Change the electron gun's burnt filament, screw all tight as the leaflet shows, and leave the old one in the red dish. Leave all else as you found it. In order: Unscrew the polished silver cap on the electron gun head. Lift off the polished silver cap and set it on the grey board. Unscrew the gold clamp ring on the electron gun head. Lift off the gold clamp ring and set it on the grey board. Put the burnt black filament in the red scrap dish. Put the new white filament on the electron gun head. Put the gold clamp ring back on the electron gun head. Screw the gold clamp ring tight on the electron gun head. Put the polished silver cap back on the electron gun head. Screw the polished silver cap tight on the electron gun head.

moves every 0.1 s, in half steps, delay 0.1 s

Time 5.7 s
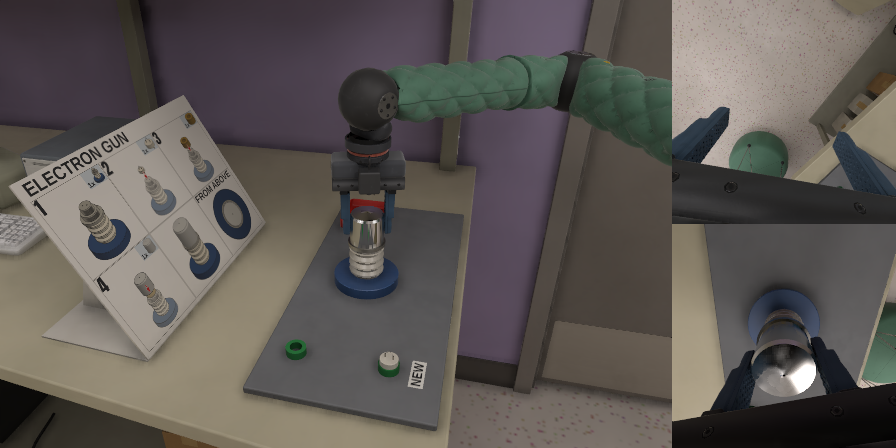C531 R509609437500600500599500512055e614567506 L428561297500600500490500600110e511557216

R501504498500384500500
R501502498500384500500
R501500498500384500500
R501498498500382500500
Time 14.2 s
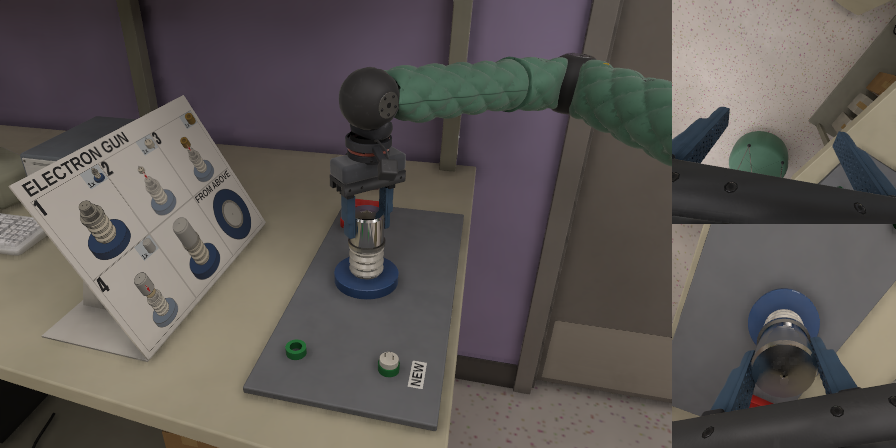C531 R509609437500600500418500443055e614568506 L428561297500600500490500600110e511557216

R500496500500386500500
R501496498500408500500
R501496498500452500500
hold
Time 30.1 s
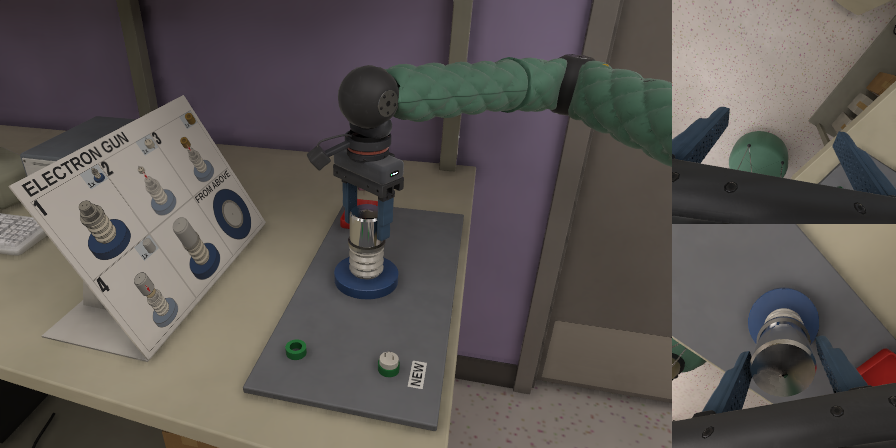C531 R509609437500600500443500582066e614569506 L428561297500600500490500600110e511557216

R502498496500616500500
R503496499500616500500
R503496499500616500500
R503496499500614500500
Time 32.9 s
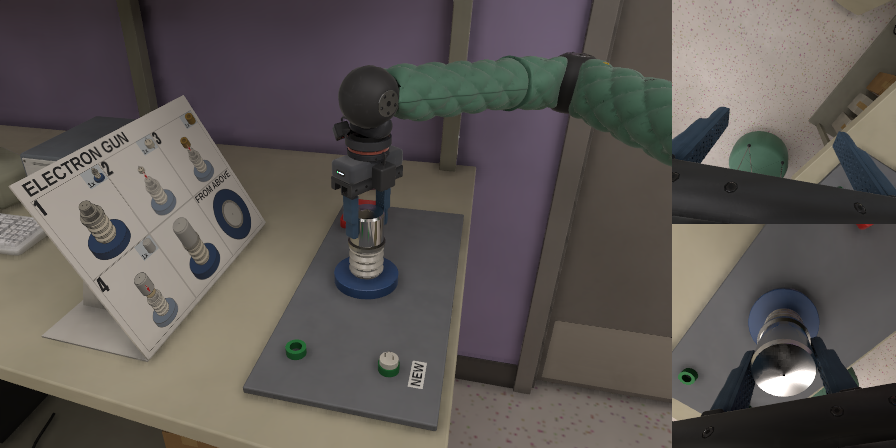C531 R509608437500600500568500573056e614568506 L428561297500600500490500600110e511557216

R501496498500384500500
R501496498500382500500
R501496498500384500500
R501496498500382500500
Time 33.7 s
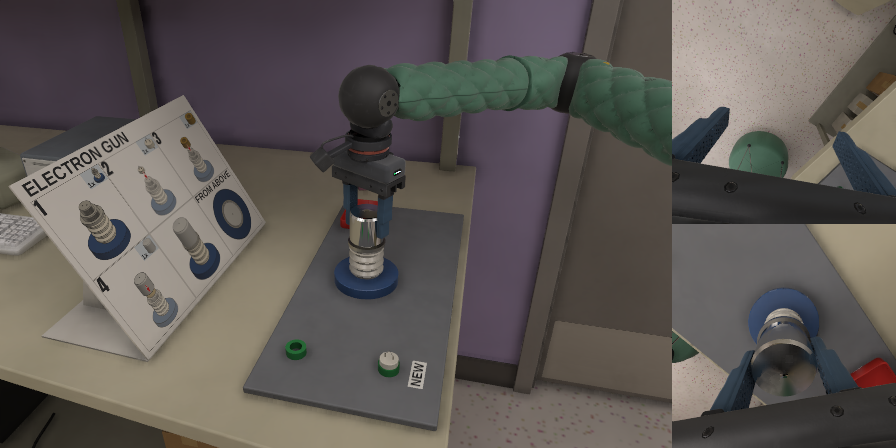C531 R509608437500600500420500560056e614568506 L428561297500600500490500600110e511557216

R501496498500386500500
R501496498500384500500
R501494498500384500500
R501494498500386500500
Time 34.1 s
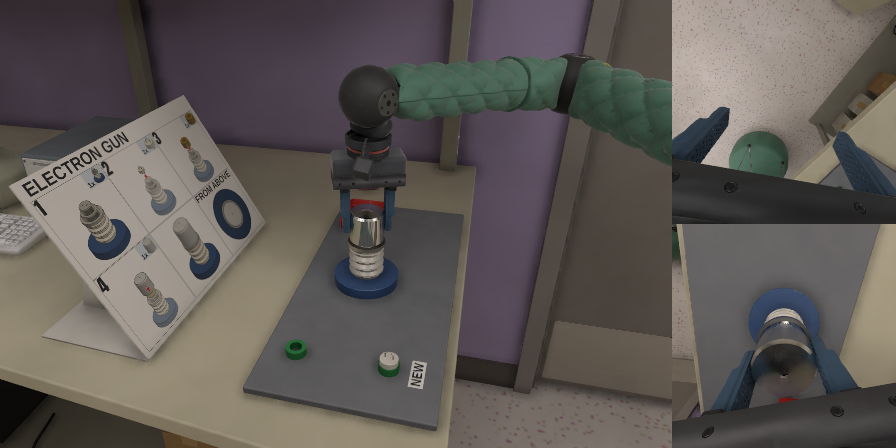C531 R509608437500600500402500482056e614568506 L428561297500600500490500600110e511557216

R501492498500384500500e490484502
R501492498500384500500e491484500
R501490498500384500500e492484503
R501490498500384500500
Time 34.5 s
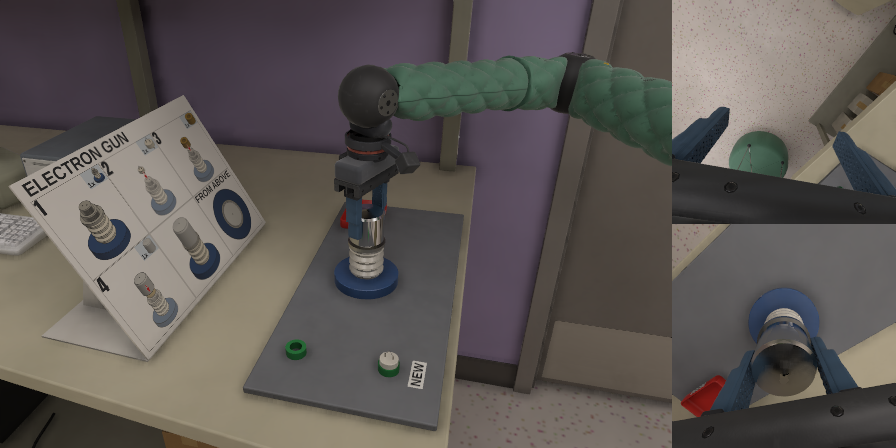C531 R509608437500600500448500415056e614568506 L428561297500600500490500600110e511557216

R501490498500384500500
R501490498500392500500
R503494499500432500500
R503496499500474500500
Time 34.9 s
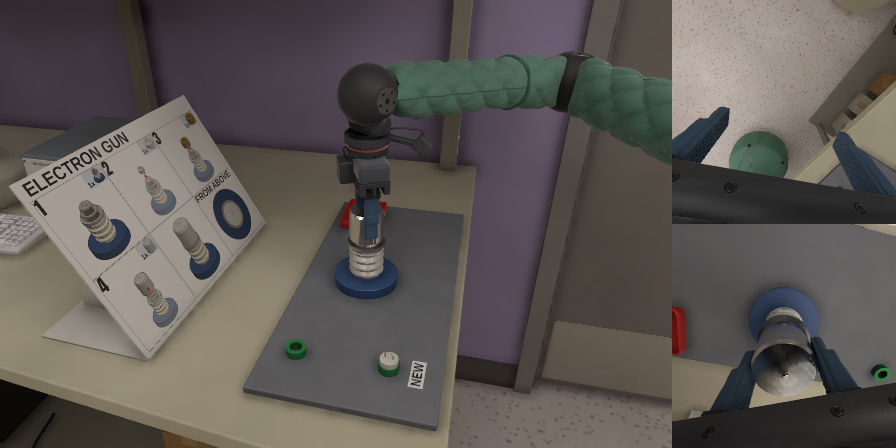C531 R509608437500600500517500401056e613567506 L428561297500600500490500600110e511557216

hold
hold
R503480499499508502500
R503466499501520503500
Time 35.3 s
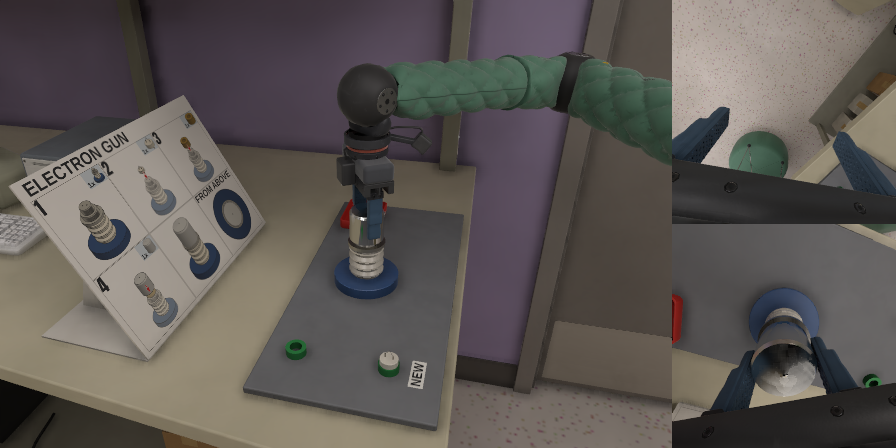C531 R509608437501600500528500404056e614567506 L428561297500600500490500600110e511557216

R504454497502538501500
R502450496501554498500
R501450498500562500500
R503456499500556500500
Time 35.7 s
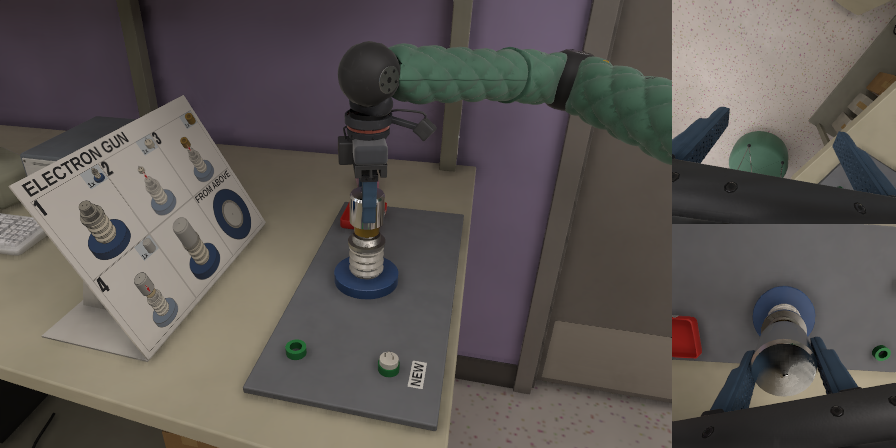C531 R509599437500600500497500400056e613566506 L428561297500600500490500600110e511557216

R503466499500542500500
R501474498500528500500
R502484496
R504492497500504500500
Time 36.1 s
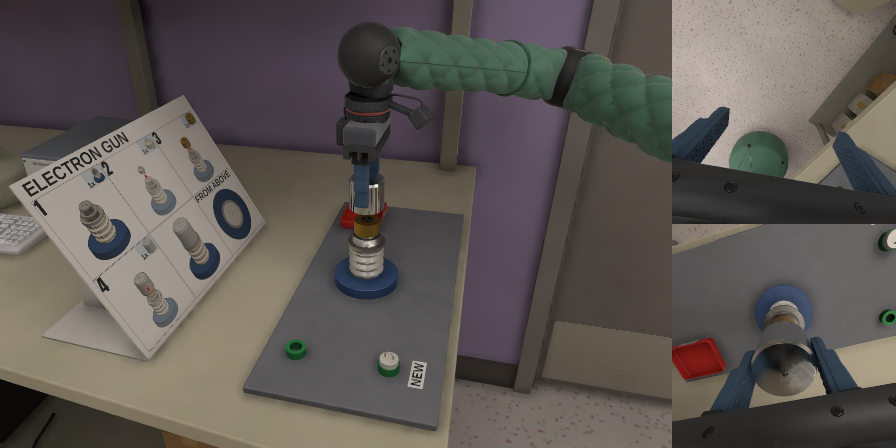C531 R509594437500600500470500405056e612565506 L428561297500600500490500600110e511557216

hold
hold
R514494512500516500500
R530494529500534500500e526526502
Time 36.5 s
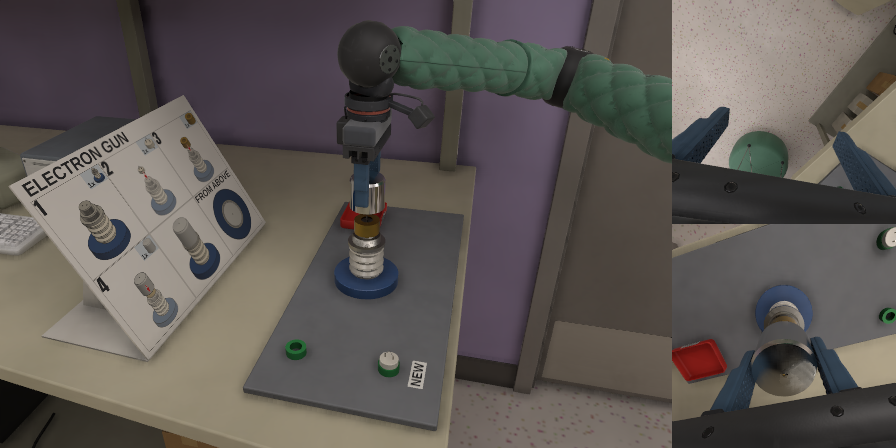C531 R509593437500600500469500405056e612565506 L428561297500600500490500600110e511557216

R548494550500554500500e548552502
R562496563500570500500e564564499
R569502572500588500500
R569510572501596498500
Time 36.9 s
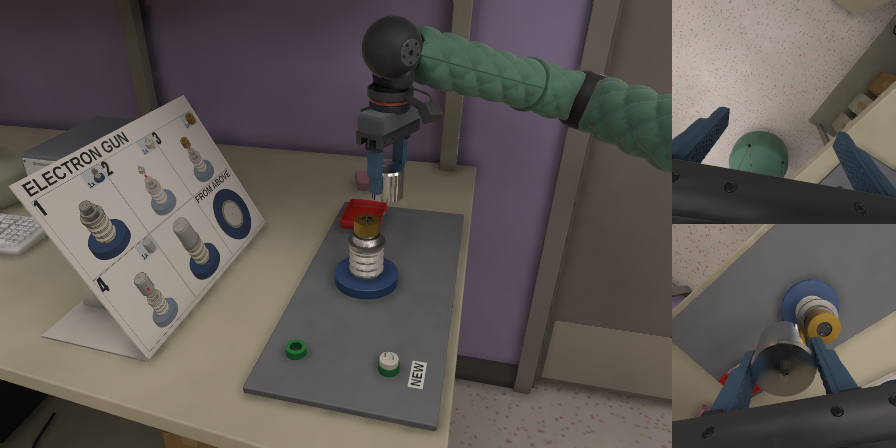C531 R519594449500600499431499427056e623577506 L428561297500600500490500600110e511557216

R561528565501602498500
R554544557501606498500e566564485
R542560544501604498500e557548485
R534574531501600498500e553542485
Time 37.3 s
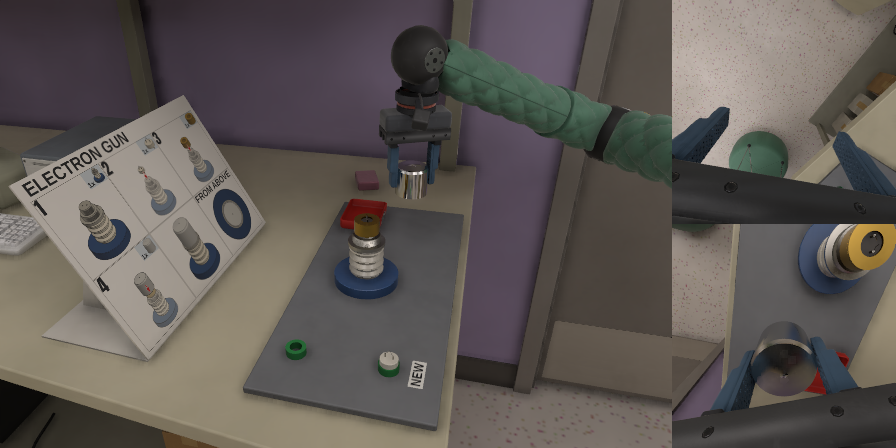C531 R531601462500600500400500492056e638594503 L428561297500600500490500600110e511557216

R520576517502588501500e537532485
R510570507502574501500e528524490
R504564502500564500500e517516493
R503556499500552500500
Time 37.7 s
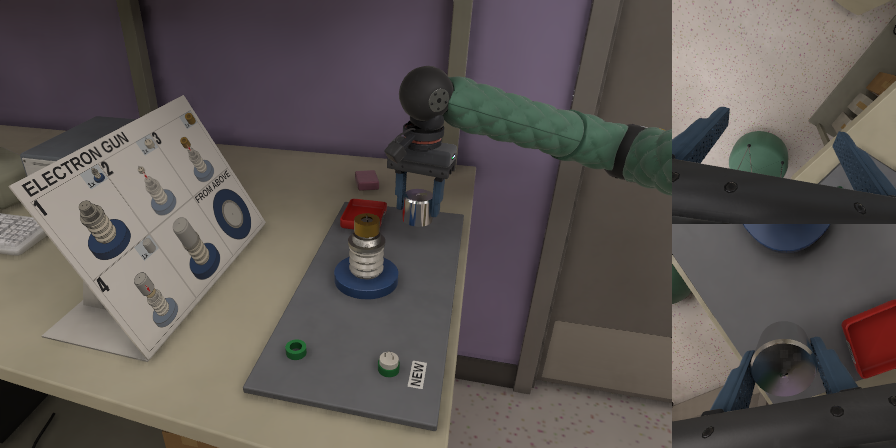C531 R534618466500600500414500550056e648602500 L428561297500600500490500600110e511557216

R503546499500542500500
R503534499500532500500
R502522496500522500500
R502514496500516500500
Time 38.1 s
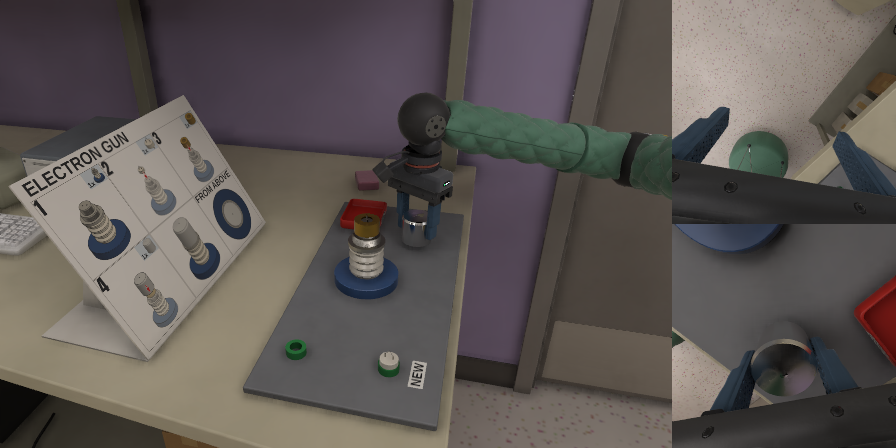C531 R534628466501600500431500573056e651606498 L428561297500600500490500600110e511557216

R501504498
R503498499
R503496499
hold
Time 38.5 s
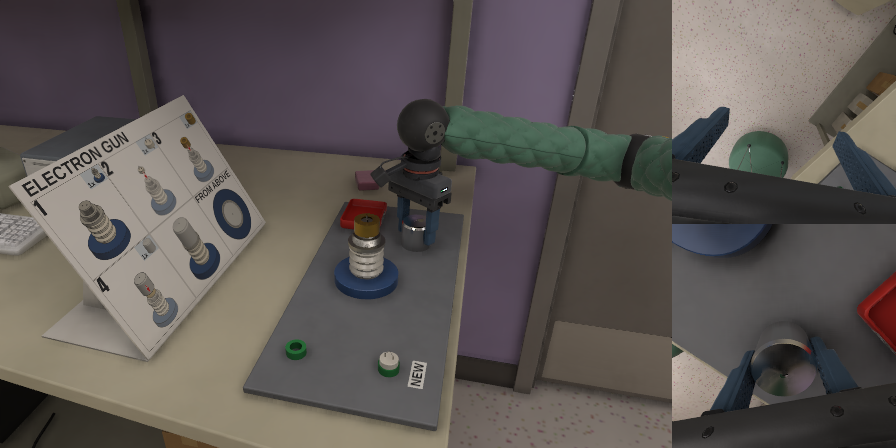C531 R534630466501600500435500576056e652607498 L428561297500600500490500600110e511557216

hold
R501496498500500500518
hold
hold
hold
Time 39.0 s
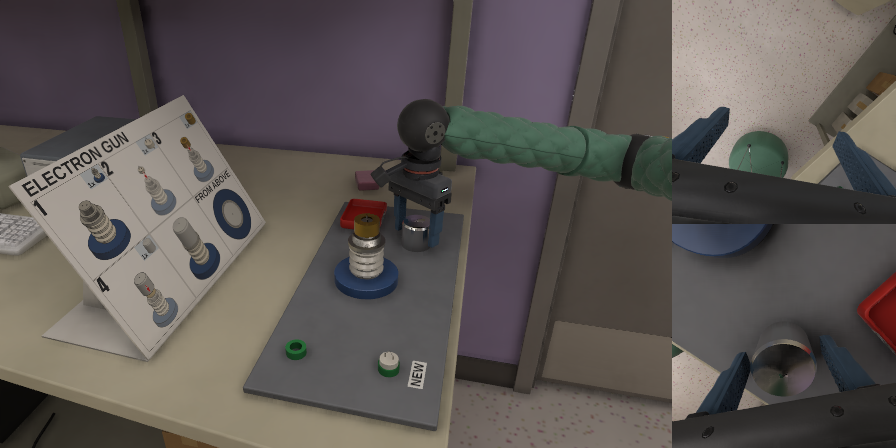C531 R534630466500600500435500576074e652607498 L428561297500600500490500600110e511557216

R503486499500510500500
R503466499502524501500e488480510
R503442499502548501486e482470513
R501420498500576500500e470474514
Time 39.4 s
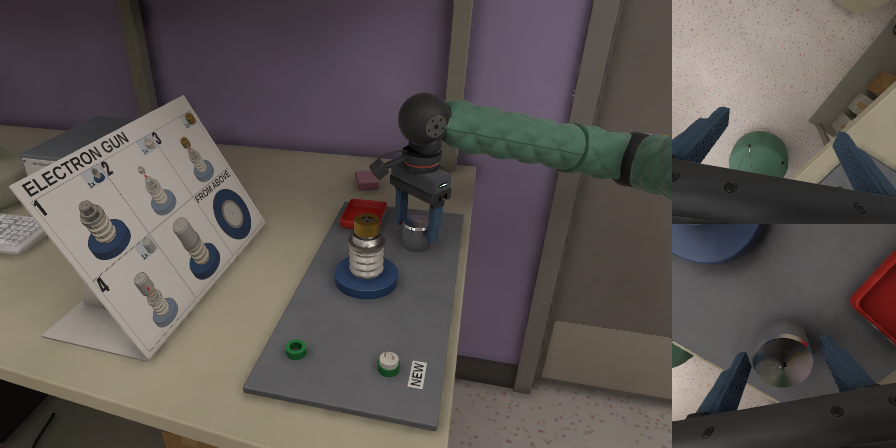C531 R534627466500600500442500581074e651606498 L428561297500600500490500600110e511557216

R500406496500596500500e460480513
R497404494500604500500e454476515
R492412489500604500500e451468515
R486428479500602500500e449460516
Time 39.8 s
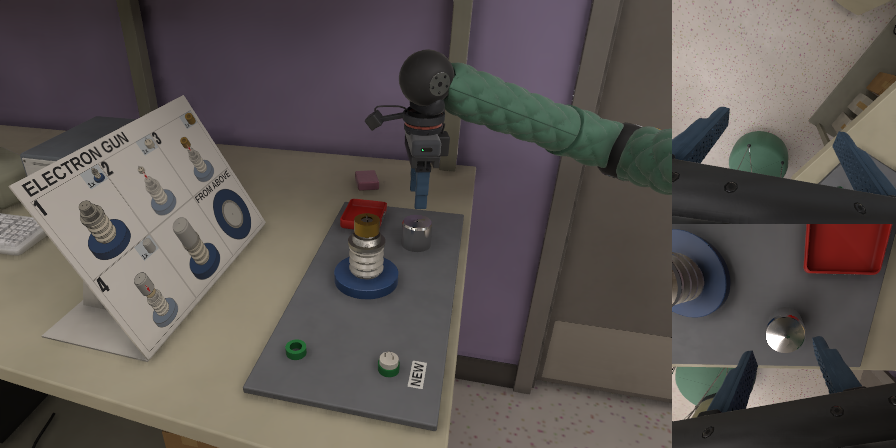C531 R534607465500600500511500599060e645602500 L428561297500600500490500600110e511557216

R477442470500600500500e448450518
R467456458500598500500e445444519
R460466452500598500500e439436518
R452478444500598500500e435428516
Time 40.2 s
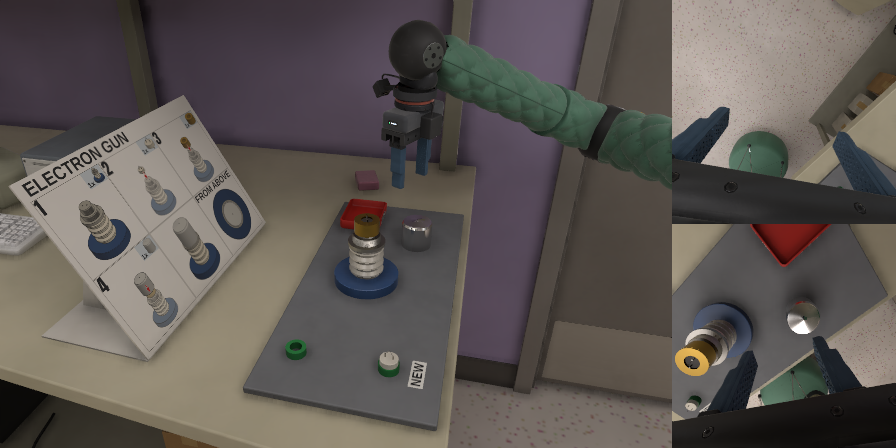C531 R528596458500600500574500567060e635593503 L428561297500600500490500600110e511557216

R449488438499596502500e433420512
R446492434499594502500e432414510
R446496434499592502500e432410505
R453500442499584502500e438420502
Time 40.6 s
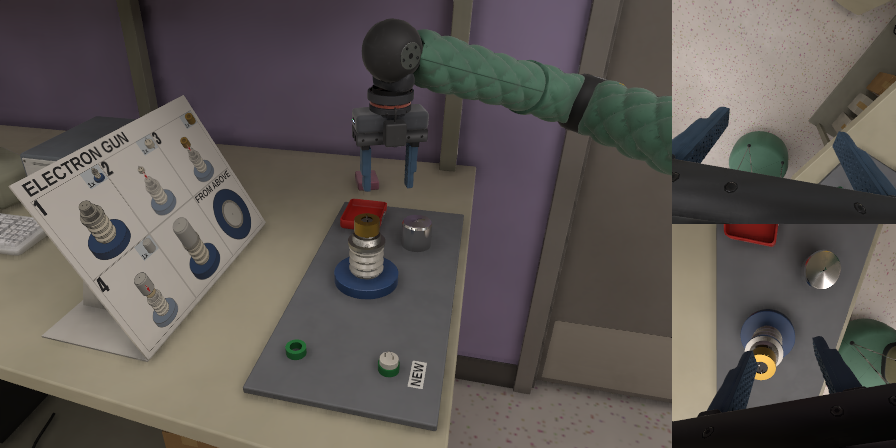C531 R516595446501600501600499505060e622578506 L428561297500600500490500600110e511558216

R465504455499570502500
R477508470499552502500
R486506484499536502500
R497508492500520500500
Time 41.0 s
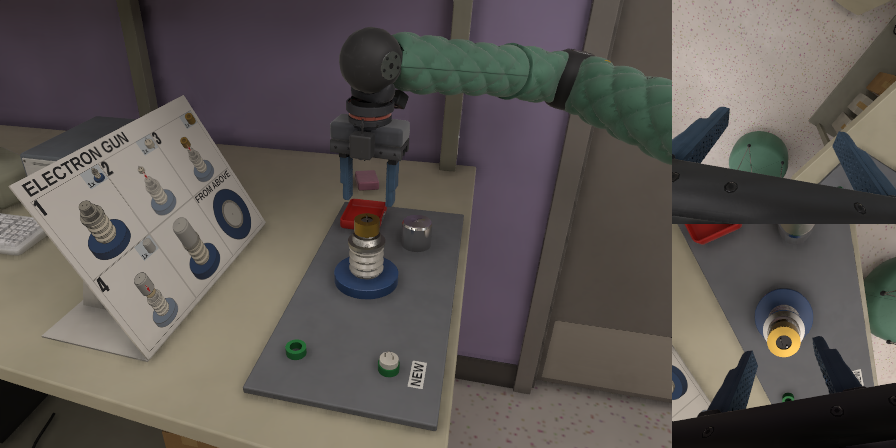C531 R509596438500600500592500460060e613566506 L428561297500600500490500600110e511557216

R502504496500508500500
hold
hold
R503514499
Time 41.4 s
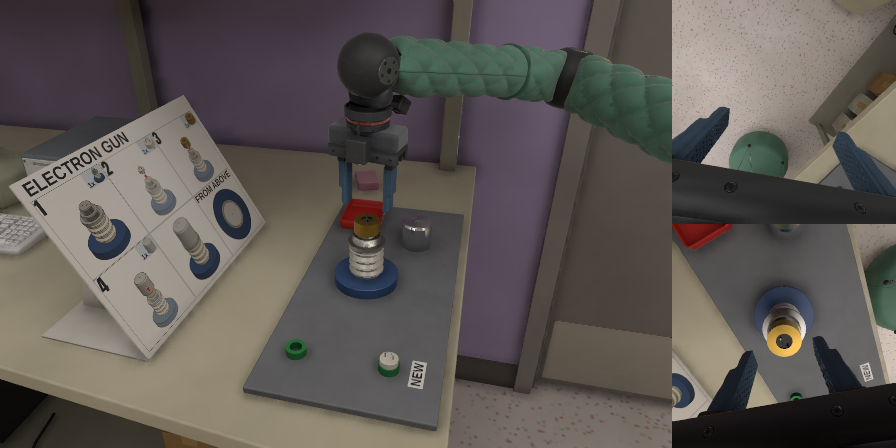C531 R509597437500600500589500455060e612565506 L428561297500600500490500600110e511557216

R503532499
R503540499
R504538497
R504528497
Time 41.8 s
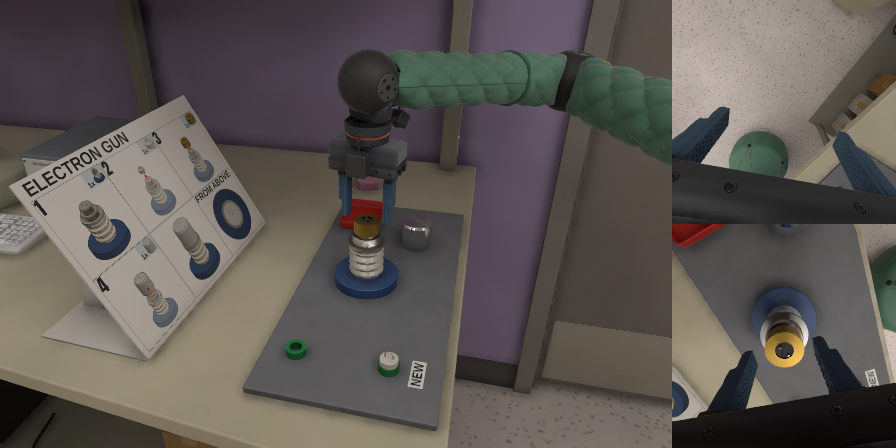C531 R509604437500600500589500455060e613567506 L428561297500600500490500600110e511557216

R503516499
R501506498
R501502498
hold
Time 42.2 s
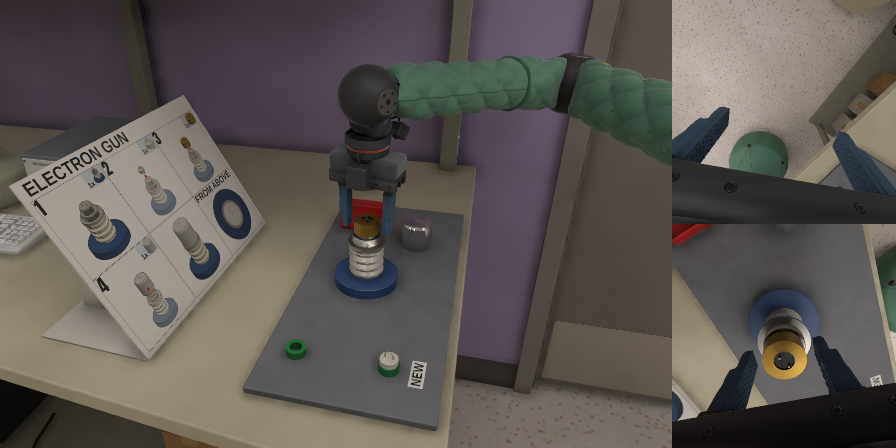C531 R509608437500600500589500455060e614568506 L428561297500600500490500600110e511557216

R503498499500500500460
R504496497500500500460
R504496497500500500460
R503496499500500500460
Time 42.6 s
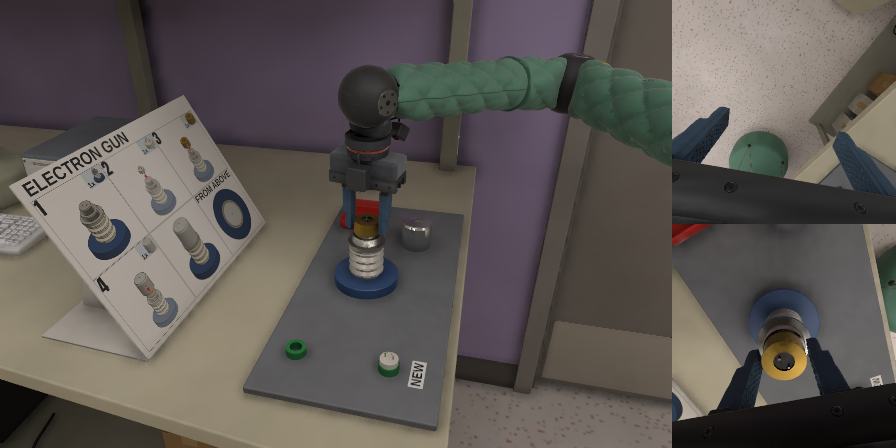C531 R509608437500600500589500455041e614568506 L428561297500600500490500600110e511557216

R503496499500500500490
R503496499500500500490
R503496499500498500490
R501500498500484500500
R501504498500464500500
R503504499500432500500
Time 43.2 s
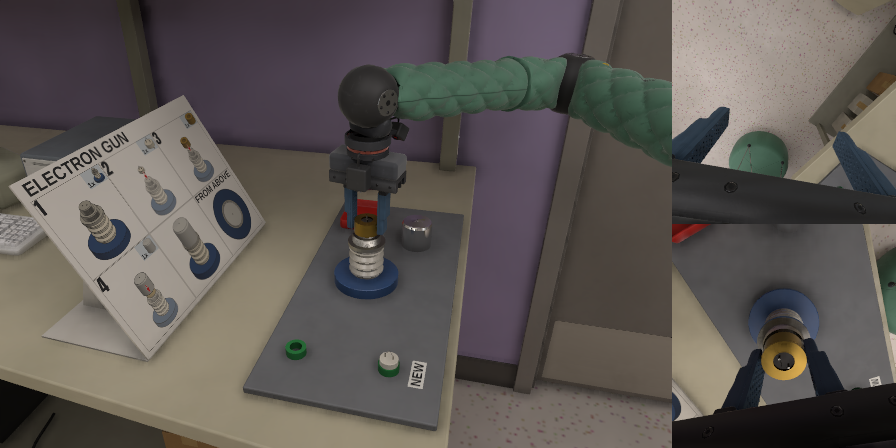C531 R509608437500600500591500458041e614568506 L428561297500600500490500600110e511557216

R503504499500402500500
R503504499500384500500
R503504499500384500500
R503502499500382500500
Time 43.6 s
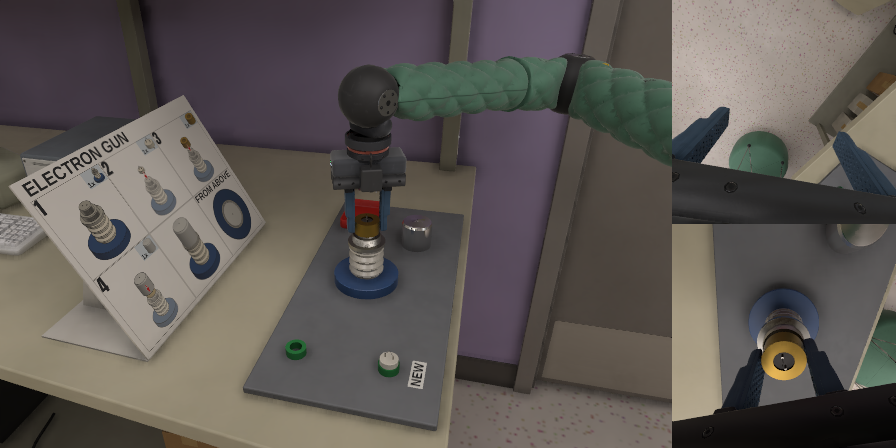C531 R509608437500600500600500508041e614568506 L428561297500600500490500600110e511557216

R503500499500382500500
R501500498500382500500e492482503
R501498498500382500500
R503496499500384500500
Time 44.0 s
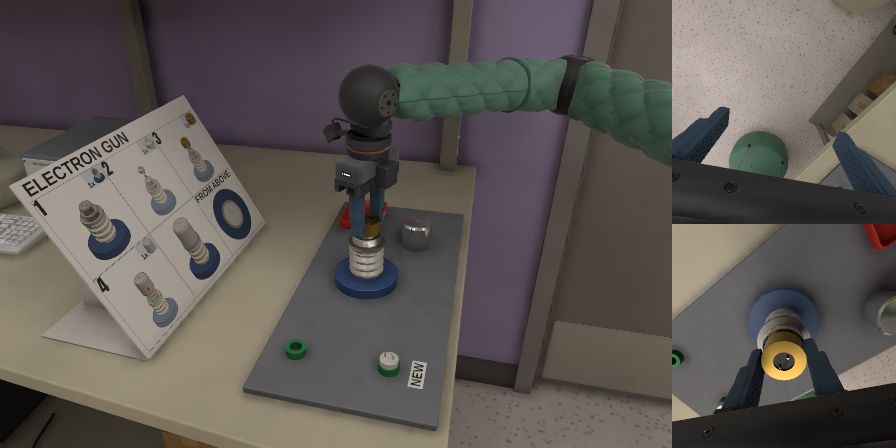C531 R509608437500600500552500586041e614568506 L428561297500600500490500600110e511557216

R503496499500382500500
R503496499500382500500
R503496499500384500500
R501496498500384500500
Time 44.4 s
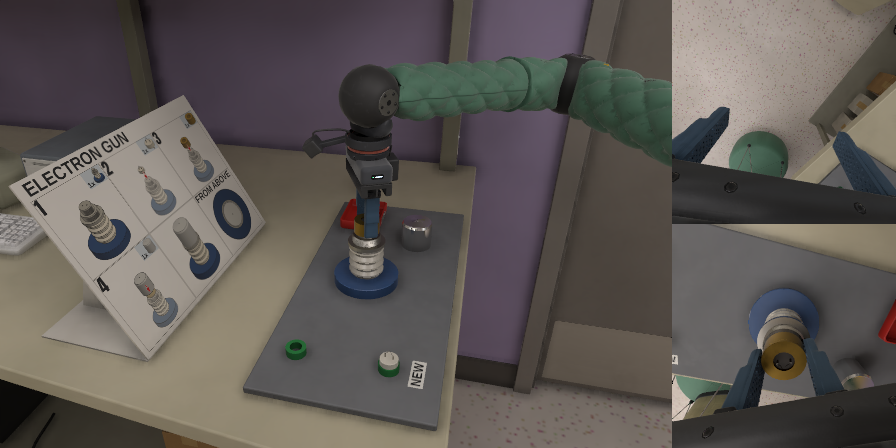C531 R509608437500600500471500596041e614568506 L428561297500600500490500600110e511557216

R501496498500384500500
R501496498500384500500
R503496499500384500500
R503496499500382500500
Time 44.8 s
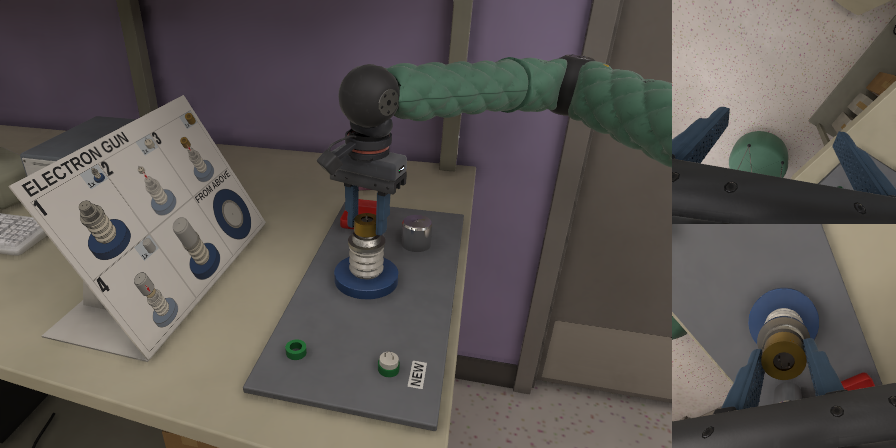C531 R509608437500600500410500543041e614569506 L428561297500600500490500600110e511557216

R503496499500386500500e490480502
R503496499500386500500
R503496499500380500500
R503496499500382500500
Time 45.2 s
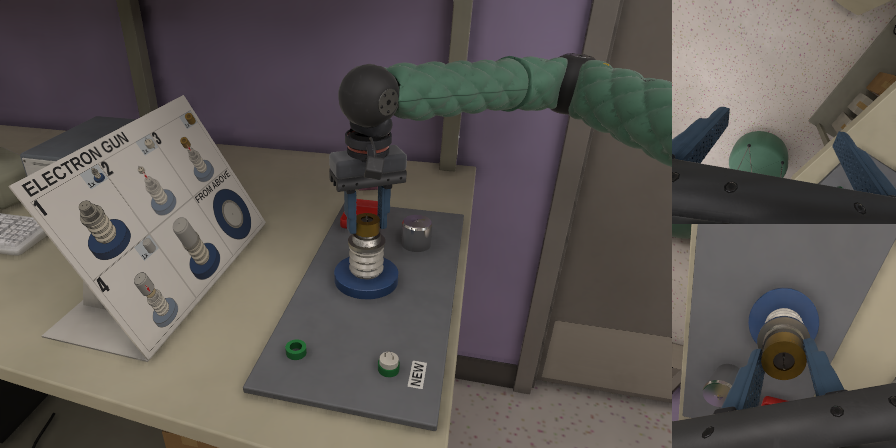C531 R509608437500600500408500462041e614568506 L428561297500600500490500600110e511557216

R501496498500384500500
R501496498500384500500
R503496499500394500500
R503496499500428500500
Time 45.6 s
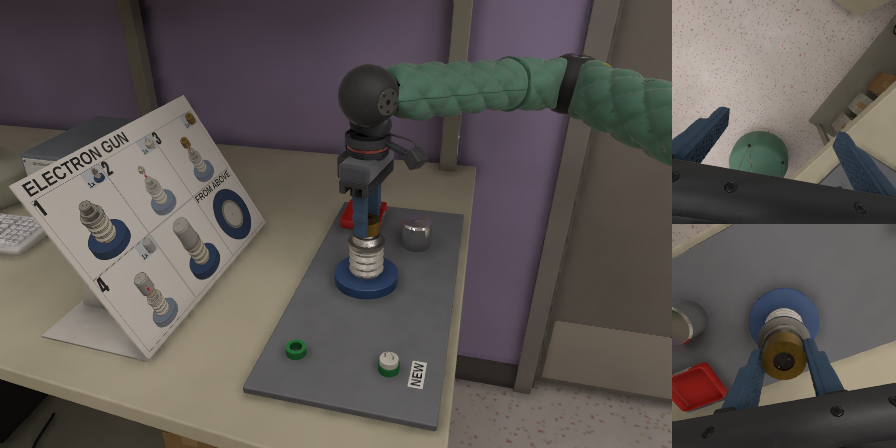C531 R509608437500600500466500406041e614568506 L428561297500600500490500600110e511557216

hold
hold
hold
R503496499500500500514
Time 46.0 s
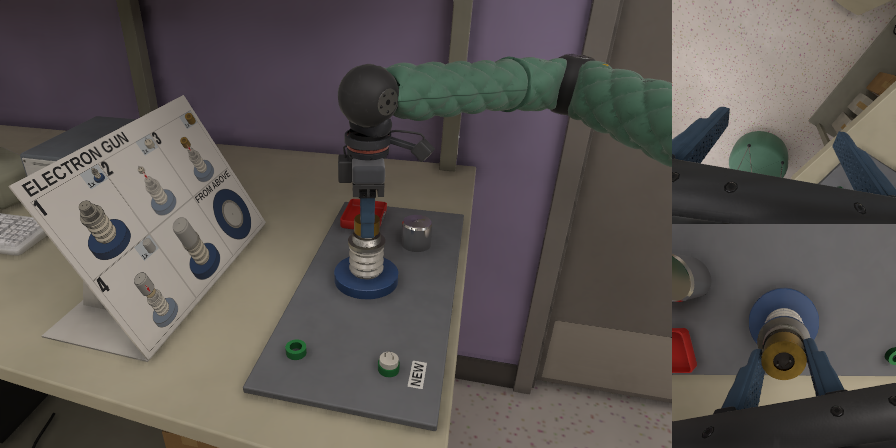C531 R509608437500600500497500400041e614569506 L428561297500600500490500600110e511557216

R501496498500500500511
hold
hold
R504496497500524500500
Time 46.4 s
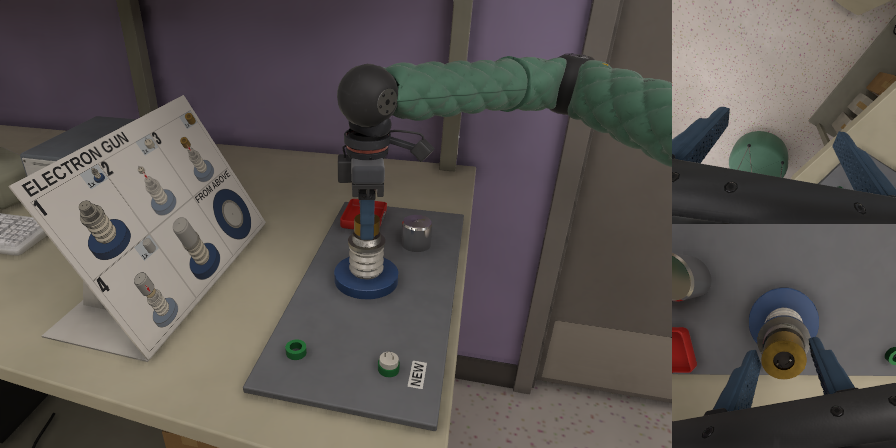C531 R509608437500600500497500400052e614568506 L428561297500600500490500600110e511557216

R504496497502566501500
R503496499502598501500
R503496499500610500500
R503498499500610500500
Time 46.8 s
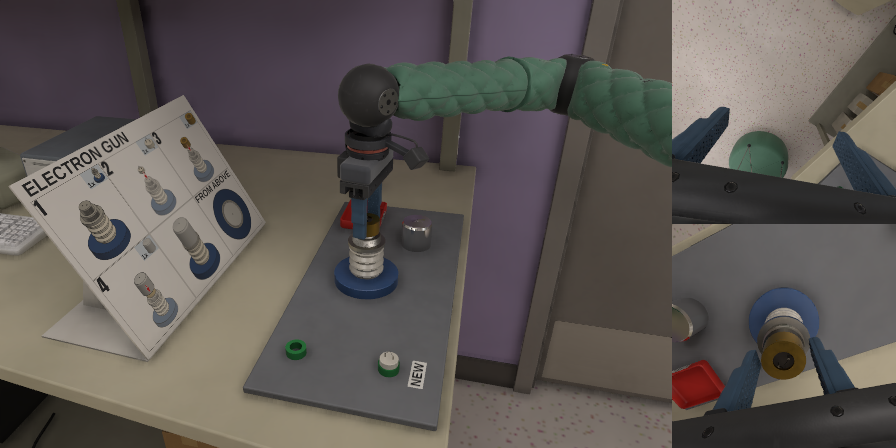C531 R509608437500600500450500414052e614569506 L428561297500600500490500600110e511557216

R503498499500610500500
R501496498500608500500e490482502
R504496497500610500500
R504496497500610500500
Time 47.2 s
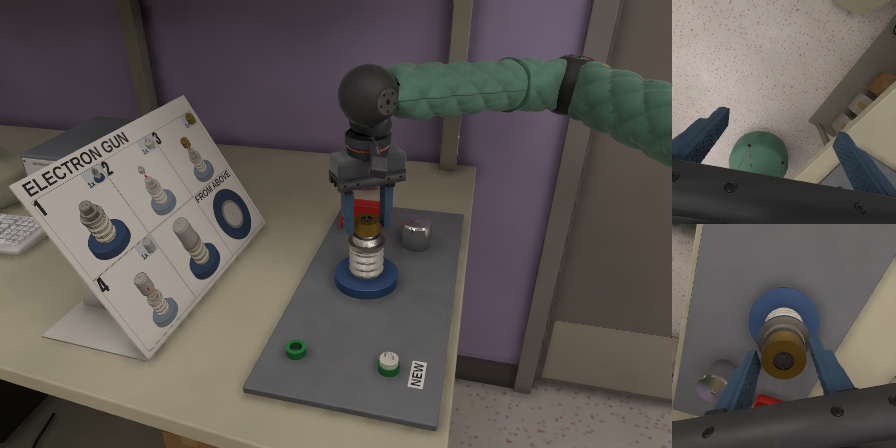C531 R509608437500600500403500474052e614569506 L428561297500600500490500600110e511557216

R501494498500612500500
R501496498500610500500
R503498499500608500500
R503496499500608500500
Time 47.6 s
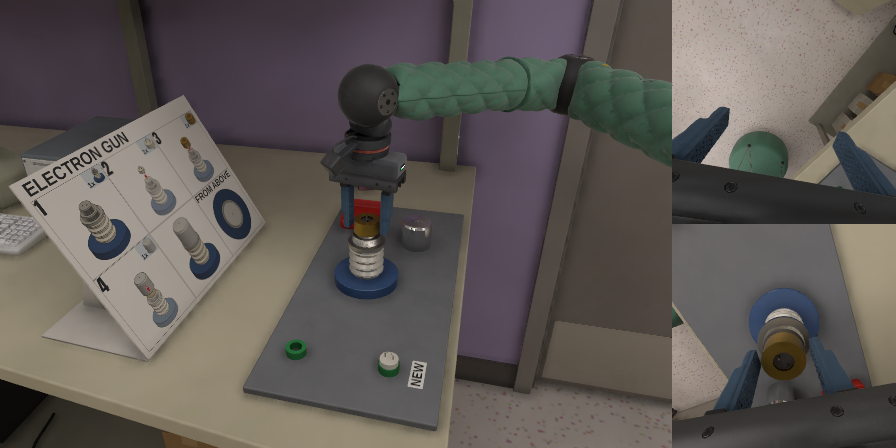C531 R509608437500600500414500551052e614569506 L428561297500600500490500600110e511557216

R503496499500612500500
R504496497500610500500e490480502
R504496497500610500500
R502498496500614500500
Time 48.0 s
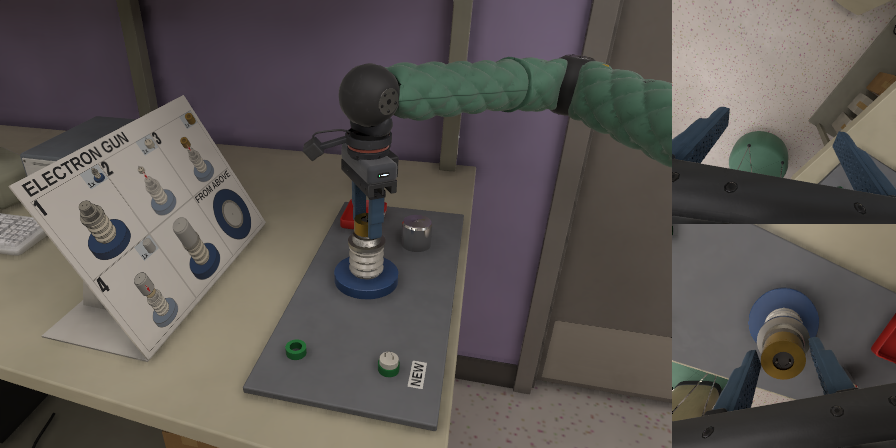C531 R509608437500600500474500597052e614569506 L428561297500600500490500600110e511557216

R501496498500612500500
R503496499500612500500
R503496499500610500500
R503496499500610500500
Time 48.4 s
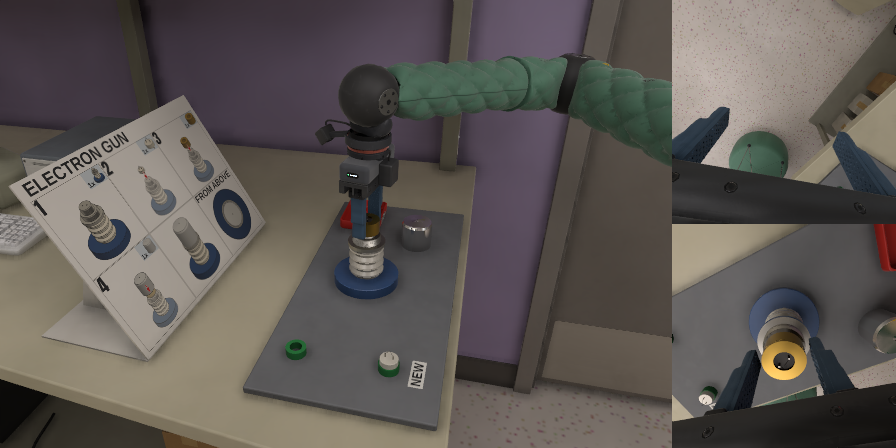C531 R509608437500600500544500590052e614568506 L428561297500600500490500600110e511557216

R501496498500610500500
R501496498500610500500
R504496497500612500500
R503496499500610500500
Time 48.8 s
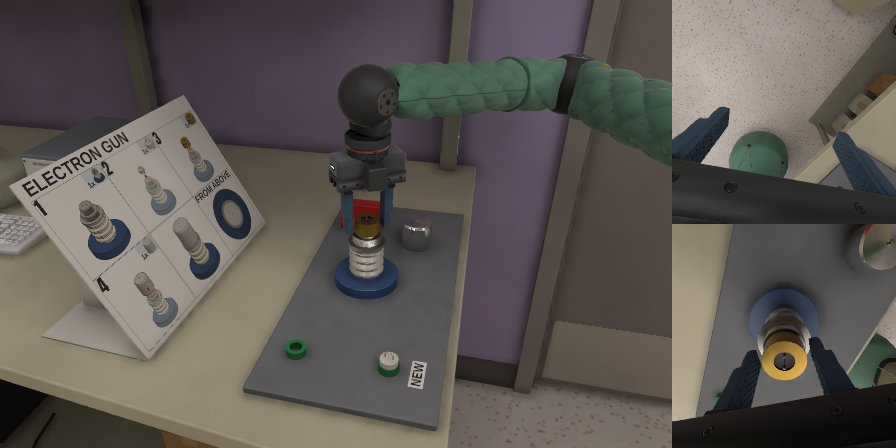C531 R509608437500600500598500522052e614568506 L428561297500600500490500600110e511557216

R503496499500610500500
R503496499500584500500
R504496497500544500500
hold
